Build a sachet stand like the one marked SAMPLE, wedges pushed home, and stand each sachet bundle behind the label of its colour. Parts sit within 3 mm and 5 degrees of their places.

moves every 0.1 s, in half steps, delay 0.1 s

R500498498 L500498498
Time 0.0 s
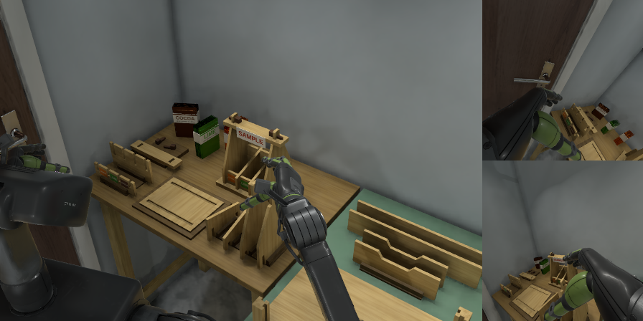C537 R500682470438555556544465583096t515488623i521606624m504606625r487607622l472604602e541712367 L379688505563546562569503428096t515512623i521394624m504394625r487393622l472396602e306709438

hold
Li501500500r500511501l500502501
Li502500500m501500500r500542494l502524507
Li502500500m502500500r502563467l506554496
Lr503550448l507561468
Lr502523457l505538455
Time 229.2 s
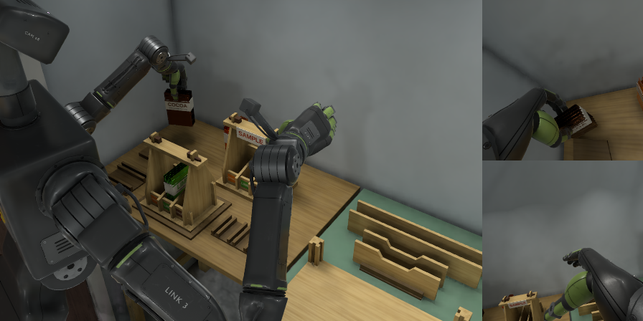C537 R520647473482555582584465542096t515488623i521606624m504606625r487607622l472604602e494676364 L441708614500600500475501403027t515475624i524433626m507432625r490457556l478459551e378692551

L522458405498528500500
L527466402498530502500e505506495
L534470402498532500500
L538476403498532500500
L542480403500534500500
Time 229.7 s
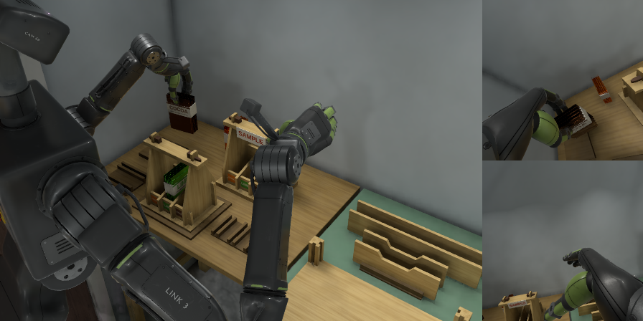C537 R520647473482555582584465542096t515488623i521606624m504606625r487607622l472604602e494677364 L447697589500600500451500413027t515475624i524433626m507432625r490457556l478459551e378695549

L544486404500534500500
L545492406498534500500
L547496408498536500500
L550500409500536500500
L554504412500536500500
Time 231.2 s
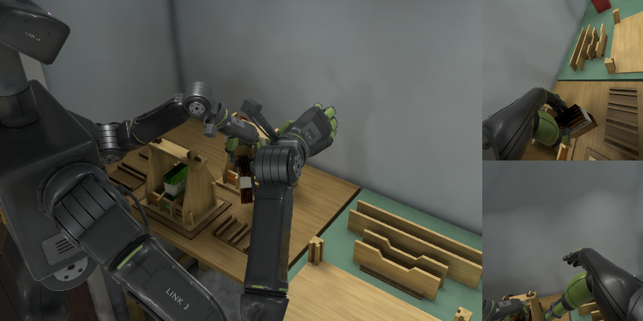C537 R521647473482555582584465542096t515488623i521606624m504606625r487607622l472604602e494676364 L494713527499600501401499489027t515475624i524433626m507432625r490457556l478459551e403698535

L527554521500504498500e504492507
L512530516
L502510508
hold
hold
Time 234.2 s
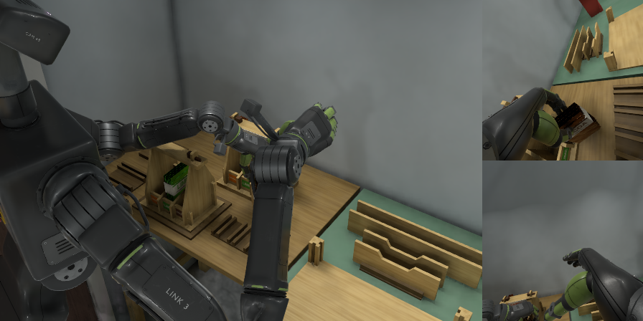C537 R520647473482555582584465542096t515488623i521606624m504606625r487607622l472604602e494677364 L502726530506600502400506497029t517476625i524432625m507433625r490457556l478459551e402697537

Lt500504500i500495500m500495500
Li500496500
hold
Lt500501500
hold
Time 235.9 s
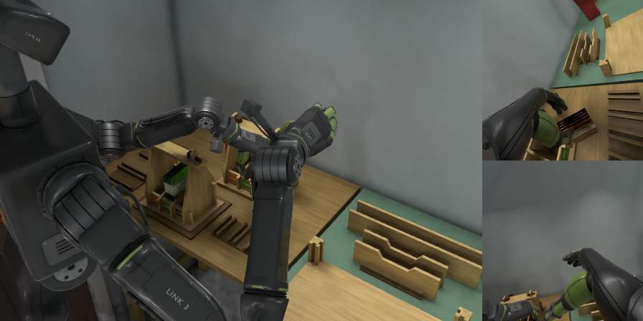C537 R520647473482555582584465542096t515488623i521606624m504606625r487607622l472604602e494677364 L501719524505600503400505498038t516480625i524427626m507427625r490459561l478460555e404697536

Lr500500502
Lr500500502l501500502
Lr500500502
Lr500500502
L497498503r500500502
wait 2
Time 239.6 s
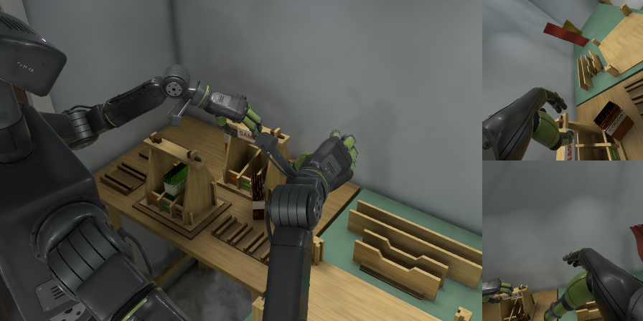C537 R526647448482555582584465542096t515488623i521606624m504606625r487607622l472604602e499677339 L492692536536590525410526535044t515482625i524424626m507423625r490459566l479461560e387685532

L462474595519514494500
L460476597520514496500
L460480595520514498500
L460482595522514497500
L460482595524514499500
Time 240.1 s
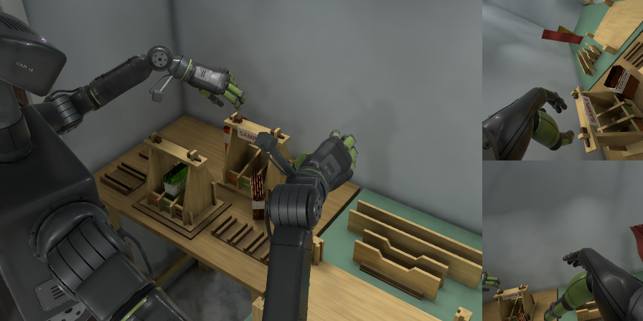C537 R526647448482555582584465542096t515488623i521606624m504606625r487607622l472604602e499677339 L482686562544582535417523551044t515482625i524424626m507423625r490459566l479461560e377676538

L461484593527514500500
L465488582529516502500
L472490566531516503500
L481494543528512506500
L490496519522508505500
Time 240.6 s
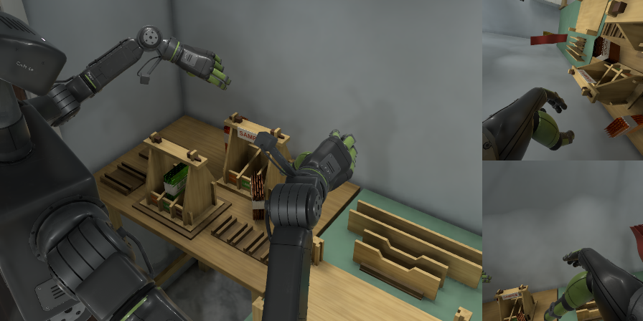C537 R526647448482555582584465542096t515488623i521606624m504606625r487607622l472604602e499677340 L474682585550572549425506566044t515482625i524424626m507423625r490459566l479461560e375671541

L495498505
L498498498504502501500
hold
L500496498
hold
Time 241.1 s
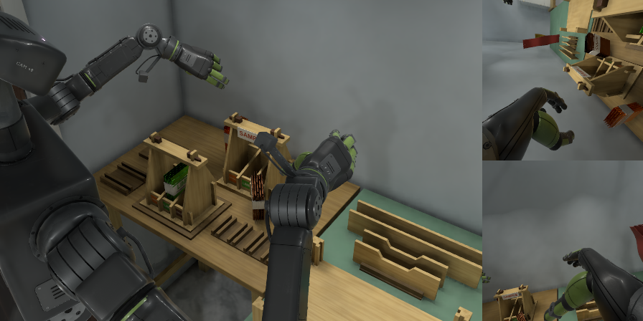C537 R526647448482555582584465542096t515488623i521606624m504606625r487607622l472604602e499677339 L473683587549569553427500569044t515482625i524424626m507423625r490459566l479461560e375670541

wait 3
L499498496
hold
L499498496
hold
hold
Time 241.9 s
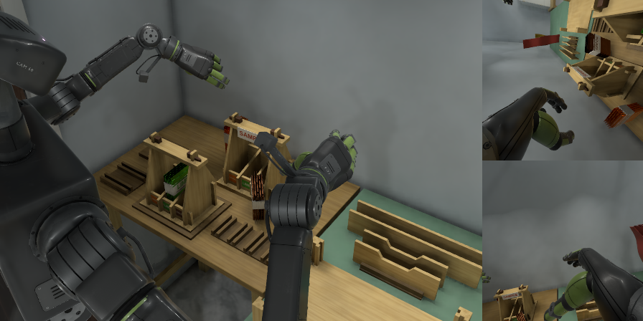C537 R526647448482555582584465542096t515488623i521606624m504606625r487607622l472604602e499677339 L474682586549569552427500569044t515482625i524424626m507423625r490459566l479461560e375670541

hold
hold
Le511510495
hold
hold
hold
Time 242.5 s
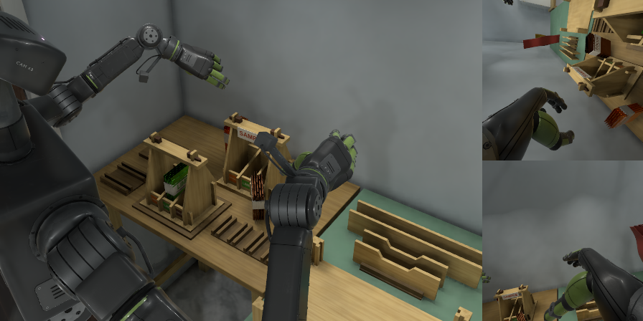C537 R526647448482555582584465542096t515488623i521606624m504606625r487607622l472604602e499676339 L474682586550569552427500569044t515482625i524424626m507423625r490459566l479461560e377671540

L486506509498498502500
L470518521
L452534533497500505500
L444548541493500508500
L446560541493500508500
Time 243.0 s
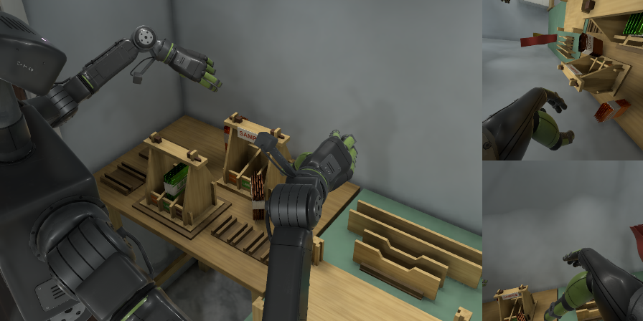C537 R526647448482555582584465542096t515488623i521606624m504606625r487607622l472604602e499676339 L466688592547572551427499568044t515482625i524424626m507423625r490459566l479461560e374671540

L452572535495500505500
L470580521
L491588504
L517586484502500500500
L538578469503500497500
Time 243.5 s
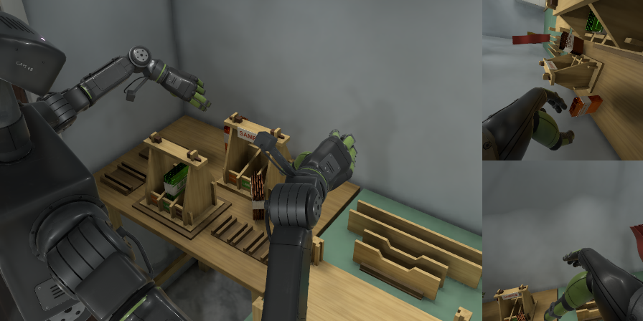C537 R526647448482555582584465542096t515488623i521606624m504606625r487607622l472604602e499676339 L458710598545575549427499568044t515482625i524424626m507423625r490459566l479461560e373676538

L552568458507500494500
L555558453507500492500
L548542459507500492500
L536526467505500495500
L518512482
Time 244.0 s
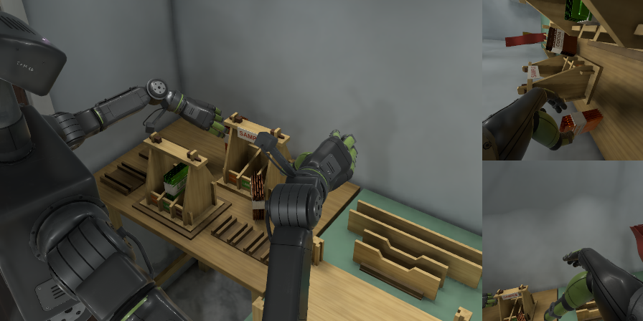C537 R526647448482555582584465542096t515488623i521606624m504606625r487607622l472604602e499676339 L472726588549570553427500568044t515482625i524424626m507423625r490459566l479461560e378687532

L507504492
hold
hold
L506502507
L514506515502498500500
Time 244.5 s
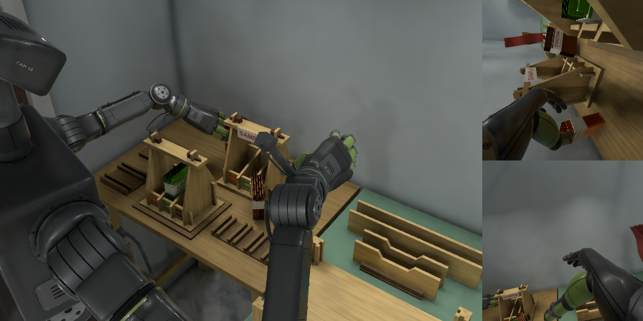C537 R526647448482555582584465542096t515488623i521606624m504606625r487607622l472604602e499676339 L474728587549569553427500568044t515482625i524424626m507423625r490459566l479461560e379688530

L521506520
L521504522500498500500
L519502520500498500500
L514502517
L508500510
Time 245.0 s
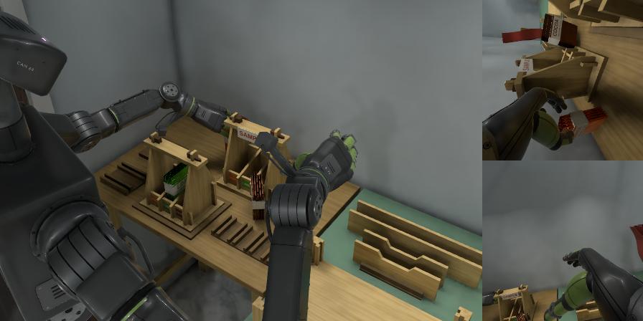C537 R526647448482555582584465542096t515488623i521606624m504606625r487607622l472604602e499676339 L479730592548569554426499567044t515482625i524424626m507423625r490459566l479461560e389686531

L503498503
hold
hold
Lt500494500i500506500m500505500
hold
Lt500494500i500506500m500505500
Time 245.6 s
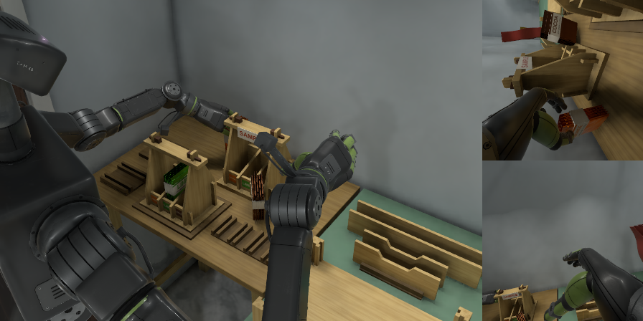C537 R526647448482555582584465542096t515488623i521606624m504606625r487607622l472604602e499676339 L480730593548569554426499567042t515481625i524425626m507424625r490459566l479461560e392684531

Lt500495500i500506500m500505500
Lt500496500i500506500m500505500
Lt500501500i500501500m500505500
Lm500505500
Lt500492498i500505499m500502499
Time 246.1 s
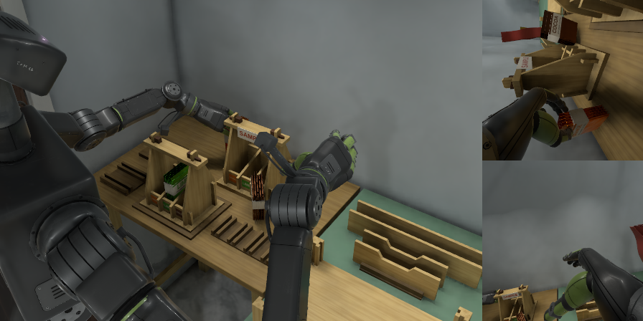C537 R526647448482555582584465542096t515488623i521606624m504606625r487607622l472604602e499676339 L480730593548569554426499567030t515477625i524432626m507432626r490459566l479461560e392684531

Lt501482496i499509498m499504498r500500498l500500498
Lt502475493i499512497m499507497r500500497
Lt502476493i498513496m499509496l501500497
Lr500500497
L498494500r500500497l501499497
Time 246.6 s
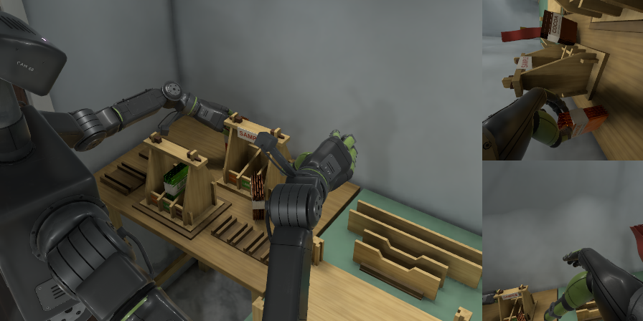C537 R526647448482555582584465542096t515488623i521606624m504606625r487607622l472604602e499676339 L480730593548569554426499567027t515475624i524433626m506433625r490459563l479461557e392684531

L489482506m500509497
L482470512r500500497l500500498
L476464513l500500498
L476464513r500499497l500500498
L484476510
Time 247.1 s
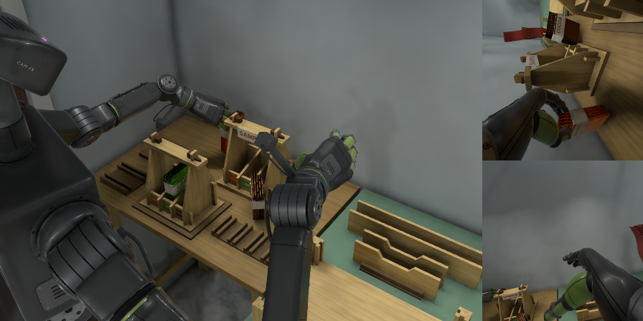C537 R526647448482555582584465542096t515488623i521606624m504606625r487607622l472604602e499676339 L477725596548569554426499567027t515475624i524433626m506433625r491460559l479460553e389683533

L493488504l500499498
Lr499499499
hold
hold
L499472496r500499499l500499500
L499444496498500500500
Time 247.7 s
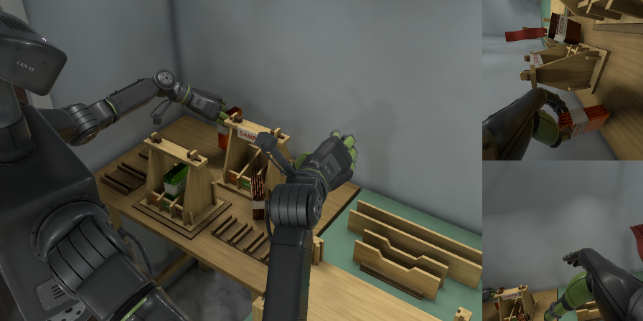C537 R526647448482555582584465542096t515488623i521606624m504606625r487607622l472604602e499676339 L476723597548569554426499567027t515475624i524433626m506433625r490458557l479459551e388682534

L497416495496500501500
L495398489496500501500
L498390482497500503500
L499390476495500503500e491458523
L497392470494502501500
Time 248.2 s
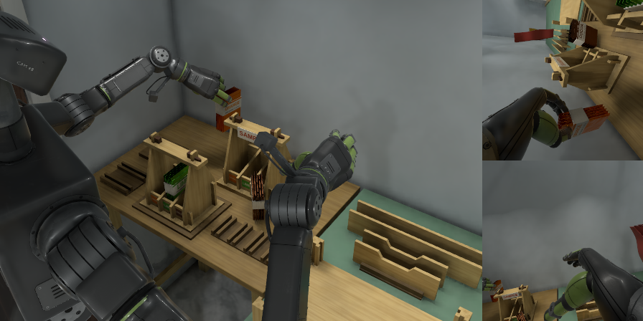C537 R526647448482555582584465542096t515488623i521606624m504606625r487607622l472604602e499676339 L475701595547571552426500567027t515475624i524433626m506433625r490457556l478458551e384676538

L496394462494502501500
L497398451492500502500
L498404443493500504500
L497410433493502504500
L497420423493502504500
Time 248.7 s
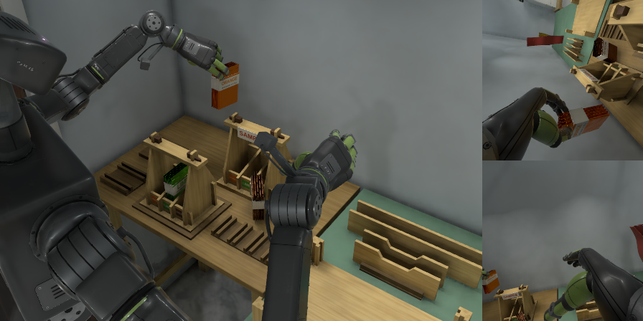C537 R526647448482555582584465542096t515488623i521606624m504606625r487607622l472604602e499676339 L475673584546575547426502567027t515475624i524433626m506433625r490457556l478458551e382666542

L497434413491502504500
L497448404491502504500
L498466398491502504500
L497488394489502505500
L496518398487502505500
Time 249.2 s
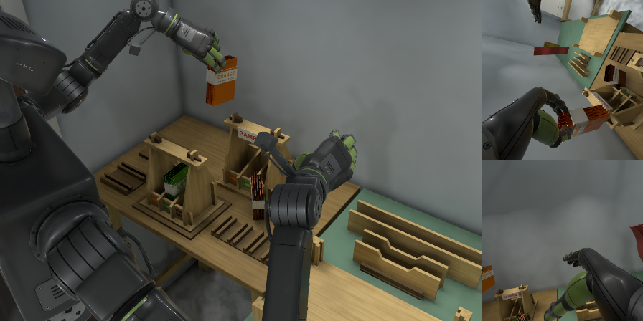C537 R526647448482555582584465542096t515488623i521606624m504606625r487607622l472604602e499676339 L475658560543580541427504568027t515475624i524433626m506433625r490457556l478458551e382663543

L497542411487502505500
L499554441489502505500
L499552469490502502500
L497534488
L497510497496500501500
